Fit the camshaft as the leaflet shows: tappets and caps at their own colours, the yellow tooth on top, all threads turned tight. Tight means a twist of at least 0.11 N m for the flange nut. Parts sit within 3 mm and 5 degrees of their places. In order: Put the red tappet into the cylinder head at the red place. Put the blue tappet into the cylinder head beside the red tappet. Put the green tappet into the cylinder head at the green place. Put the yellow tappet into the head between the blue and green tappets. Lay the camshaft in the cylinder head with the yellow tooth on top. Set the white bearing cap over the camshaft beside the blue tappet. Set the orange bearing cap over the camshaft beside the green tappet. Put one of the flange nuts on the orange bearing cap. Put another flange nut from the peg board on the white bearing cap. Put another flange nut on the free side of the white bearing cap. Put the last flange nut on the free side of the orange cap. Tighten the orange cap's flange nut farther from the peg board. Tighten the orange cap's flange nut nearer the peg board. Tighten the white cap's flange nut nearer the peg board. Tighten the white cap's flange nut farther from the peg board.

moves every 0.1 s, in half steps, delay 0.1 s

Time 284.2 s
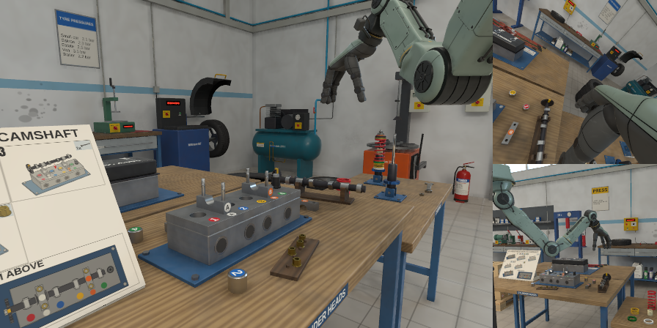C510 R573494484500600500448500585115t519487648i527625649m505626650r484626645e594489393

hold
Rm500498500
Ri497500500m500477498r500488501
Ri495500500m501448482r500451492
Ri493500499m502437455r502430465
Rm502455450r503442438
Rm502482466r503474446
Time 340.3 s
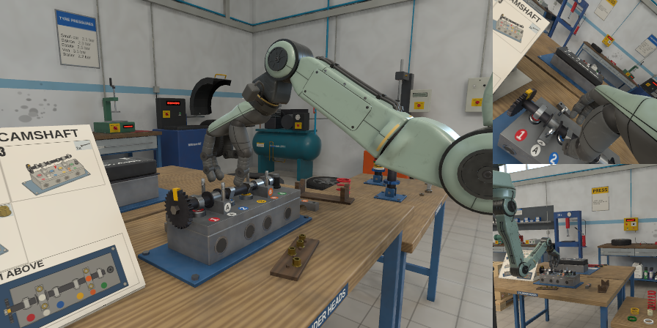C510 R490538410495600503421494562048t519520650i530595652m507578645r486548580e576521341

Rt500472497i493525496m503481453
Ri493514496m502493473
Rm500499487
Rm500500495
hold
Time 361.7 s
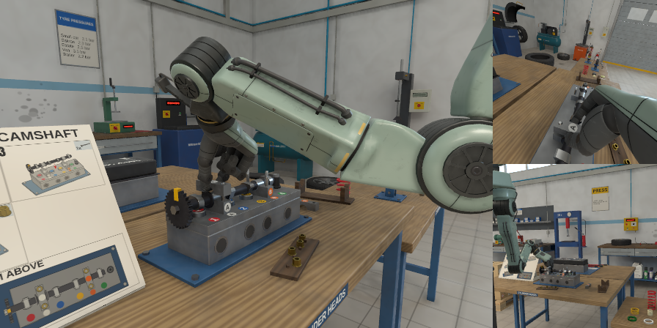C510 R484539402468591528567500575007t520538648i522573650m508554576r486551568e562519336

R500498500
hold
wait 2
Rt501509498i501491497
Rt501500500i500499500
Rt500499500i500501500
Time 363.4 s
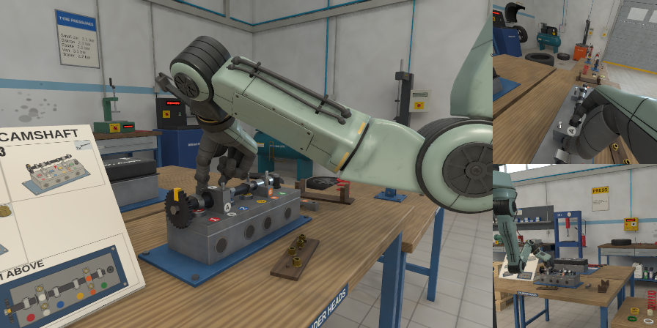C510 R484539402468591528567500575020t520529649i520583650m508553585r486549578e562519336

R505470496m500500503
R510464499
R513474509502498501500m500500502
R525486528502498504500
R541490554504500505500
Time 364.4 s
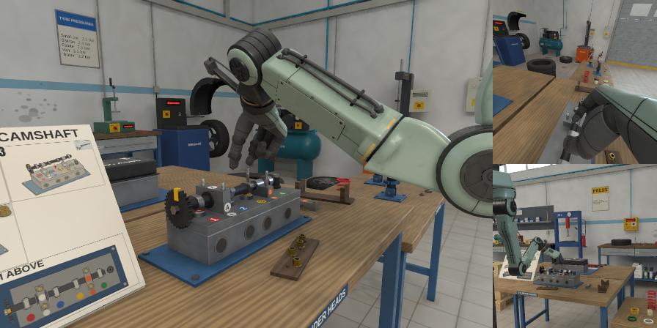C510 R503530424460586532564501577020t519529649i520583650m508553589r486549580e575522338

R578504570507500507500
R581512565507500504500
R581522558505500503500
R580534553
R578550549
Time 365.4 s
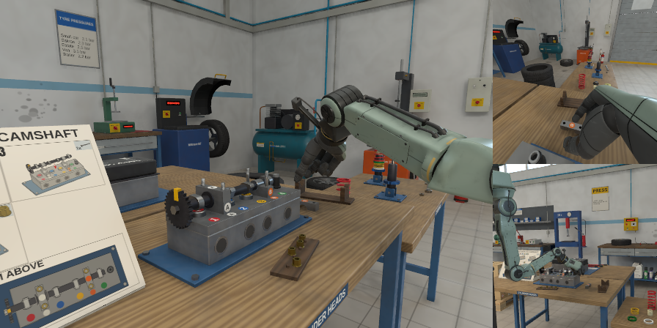C510 R544550456456582536564501577020t519529649i520583650m508553589r486549580e589524335

R537548541502500501500
R521534530
R506520516
R497510505
R494506501
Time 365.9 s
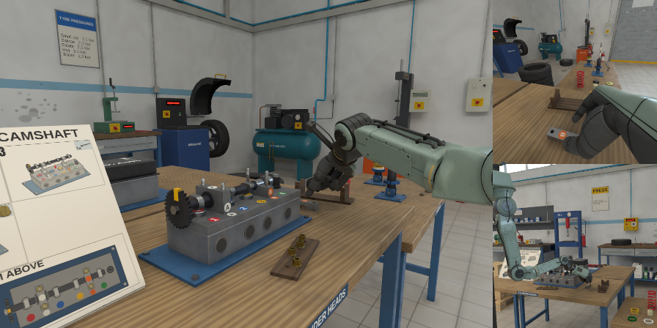C510 R550560465455582536563501577020t519529649i520583650m508553589r486549580e589523337

hold
hold
hold
hold
R490518508
R481536514500498500500
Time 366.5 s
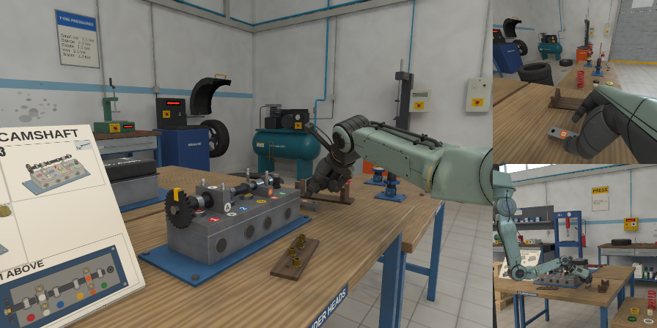C510 R550561465455582537564500577020t519529649i520583650m508553589r486549580e589523338

R477542516
R480536516500498500500
R489520510
hold
R501498498
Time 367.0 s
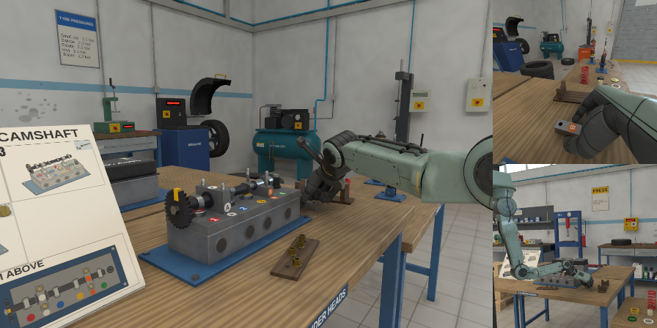C510 R545570469455582536562500578020t519529649i520583650m508553589r486549580e587523342

R501500498
hold
hold
hold
R500502500
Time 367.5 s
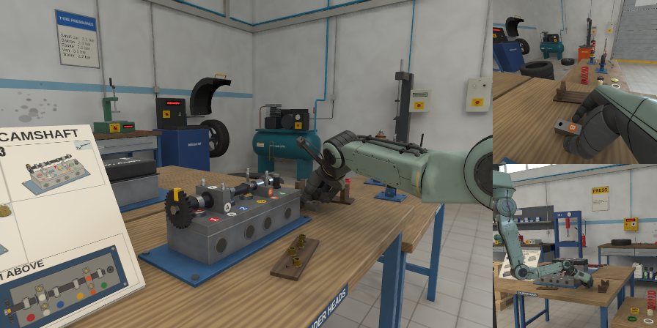C510 R545570468455582536562500578020t519529649i520583650m508553589r486549580e587523342

hold
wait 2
Rt500504500i500495500
Rt500508500i500492500
Rt500510500i500492500
Rt500505500i500493500
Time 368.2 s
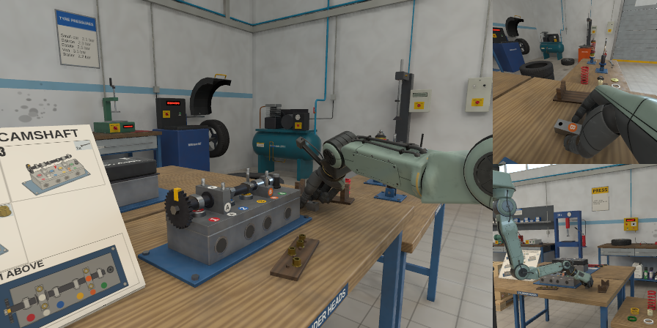C510 R545570468455582536562500578011t519535649i520578651m508553589r486549580e587523342

Rt500505500i500497500
Rt501506498i501492498m500500499r500500499
Rt501513496i502485495m500500496r500500496
Rt502517494i503481493
R500488500t502518494m500500496r500500496
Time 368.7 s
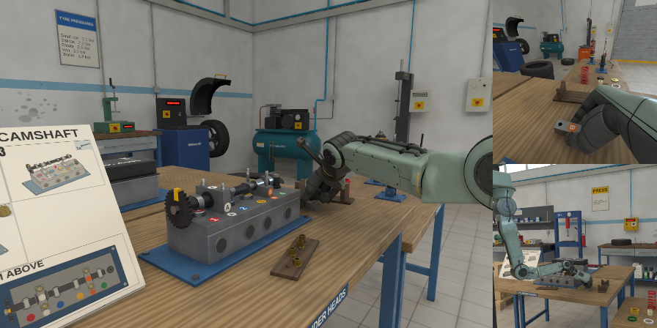C510 R545570468455582536562500578006t519538649i521574650m508553587r486549577e587523342

R500470500t502519494m500500496r500500497
R496448495m500500496r500500497
R485430486i503482494m500500496r500501497
R474420474
R465418463m500500496r500501497
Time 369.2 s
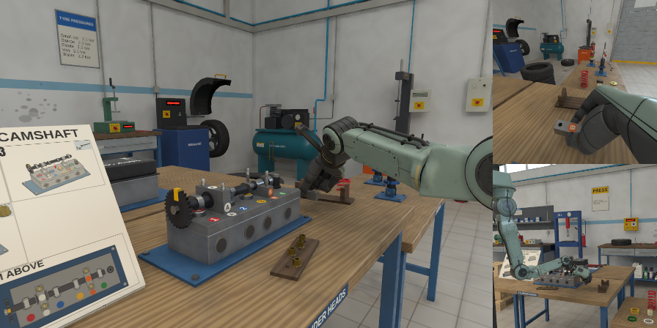C510 R543557466455582536562500578006t519538648i521573650m508553581r486550572e587523341

R456418457500502500500
R454418458t503519494m500500497r500501497
R448428452
R441444444
R434458437
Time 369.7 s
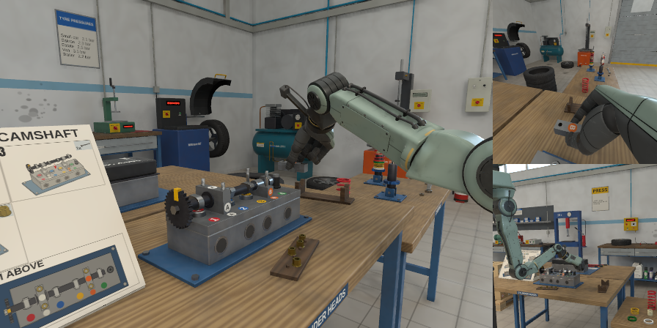C510 R531536454455581537564500577006t519538648i521573650m508553577r486551568e584523340

R431468431
R431478431
R432486432m500501499r500501499
R444494444
R460502462
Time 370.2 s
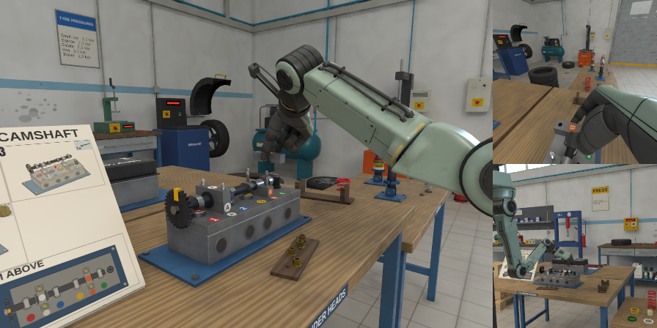C510 R512529435455581537564500577006t519538648i521573650m508554576r486552568e579523337

R478508479
R491510492
R500510500
hold
R500502500
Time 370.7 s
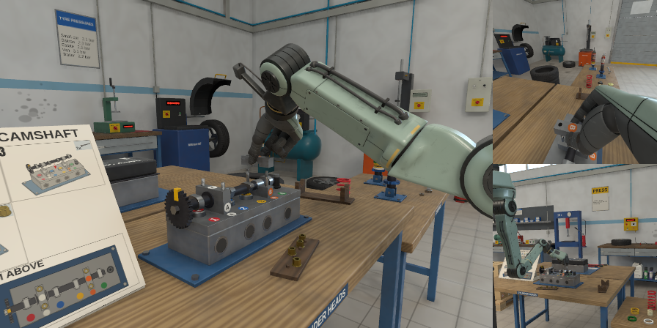C510 R508531432455582537563500577006t519538648i521573650m508554576r486552567e579523336

hold
hold
hold
R499504497500506500500
R499508497500510500500
R498510499500508500500
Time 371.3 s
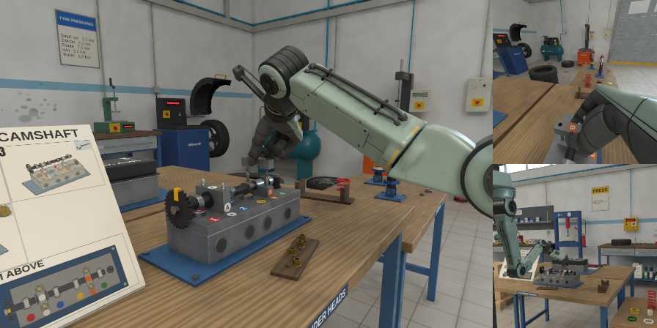C510 R508532431457582538566500575006t519538648i521573650m508554576r486552567e579522337

R498514499
R500522500
R502526501
R503528499
R500526500
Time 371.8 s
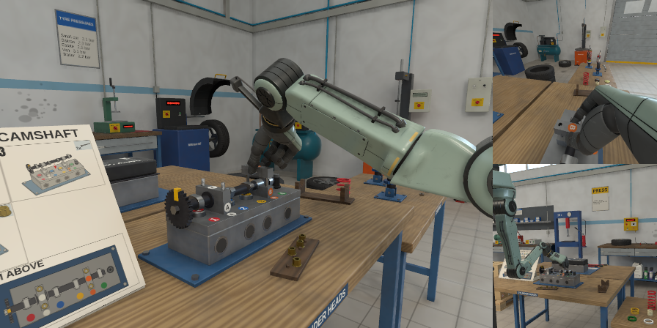C510 R508539431457582539567500574006t519538648i521573650m508554576r486552567e580523336

R500516500
hold
hold
hold
Rt504519494
Rt503514496i502487496
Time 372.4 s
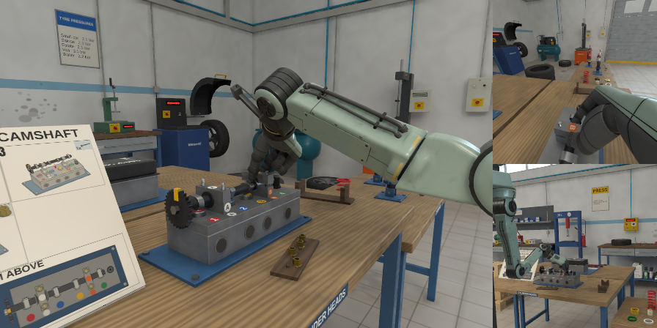C510 R508541431457582539567500574006t519538648i521573650m508554576r486552567e581523335

Rt501505499i501495499
R500500500t499500500i500501500
Rt500499500
Rt500499500
Ri500500499
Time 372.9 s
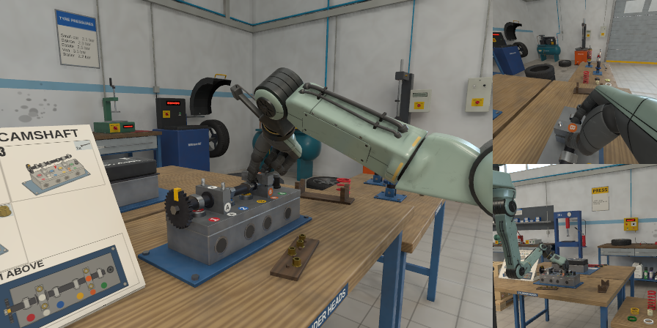C510 R508541431457582539567500574010t519536649i521575650m508554576r486552567e580523335

Rt500497500i500502500
Rt500493500i499507500m500498503r500498503
Rt500492500i499508500m500499505r500497507
Rt500496500i499505500m500500507r500497508
Rm499500507r500499507
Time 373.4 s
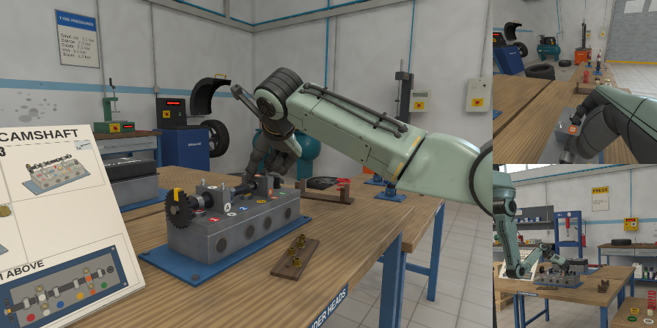C510 R508541431457582539567500574020t519529649i520583650m509553581r486549574e580523335

Rm499500508r500500505
R501498498r500500504
R502488497
R505476496m500500502
R506472494
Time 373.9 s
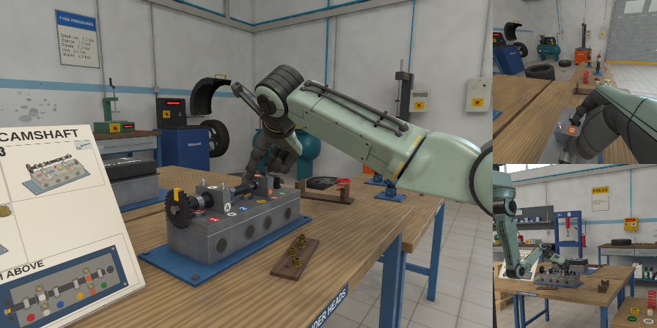C510 R509538431457582539567500574020t519529649i520584650m508552589r486548580e580523335

R505476496
R502486497
hold
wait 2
Rt501499500i500502500
Rt500490502i499512502
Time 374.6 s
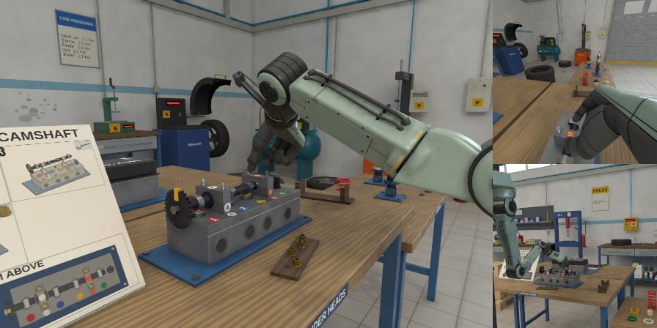C510 R509535430457582539567500574020t519529649i520584650m508552589r486548580e580523335

Rt500475502i499524502
Rt501468500i500534498
Rt501469497i501527496
Ri500516496
hold
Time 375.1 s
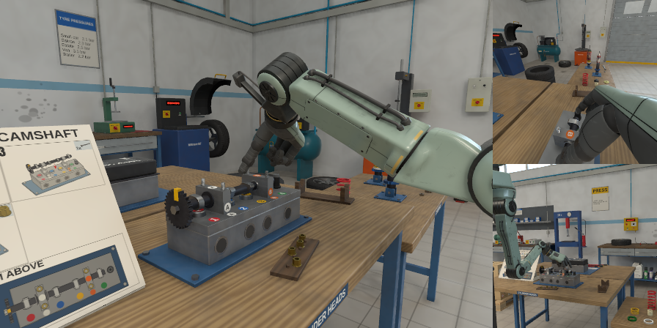C510 R509535430457582539567500574076t520492649i520622649m508552590r486548580e580523335

hold
Ri500501500
hold
hold
hold
